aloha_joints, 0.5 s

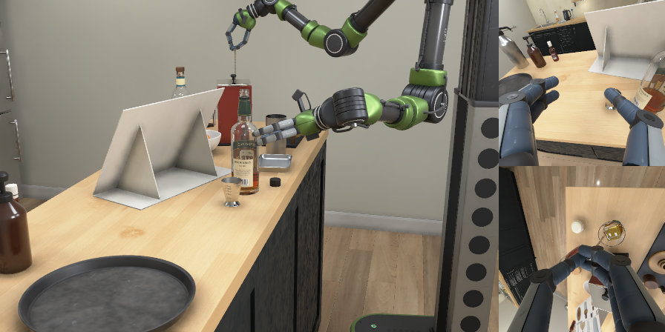R joints 34 38 82 35 -65 147, 718 -540 1252, 43 1 -90, -90 -2 -43, 0, tips 0 -4 144, 12 3 146, -12 3 146. L joints 51 0 103 67 -99 11, 522 448 1129, 94 0 -33, -9 -96 -26, 68, tips 0 43 145, 12 -42 147, -12 -42 146. Torso joints 814. Base. Camera 414 1875 1491, 10 -95 -29, -100 -10 -1
[0.895, -0.002, 1.797, 1.161, -1.727, 0.195, 0.54, 0.000, 0.043, 0.145, 0.012, -0.042, 0.147, -0.012, -0.042, 0.146, 0.592, 0.666, 1.434, 0.616, -1.127, 2.562, 0.00, 0.000, -0.004, 0.144, 0.012, 0.003, 0.146, -0.012, 0.003, 0.146, 0.814, 0.000, 0.000, 0.000]

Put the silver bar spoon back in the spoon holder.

[0.895, -0.002, 1.797, 1.161, -1.727, 0.195, 0.54, 0.000, 0.043, 0.145, 0.012, -0.043, 0.147, -0.012, -0.041, 0.146, 0.587, 0.669, 1.429, 0.612, -1.123, 2.564, 0.00, 0.000, 0.001, 0.142, 0.012, -0.001, 0.144, -0.012, -0.002, 0.144, 0.814, 0.000, 0.000, 0.000]
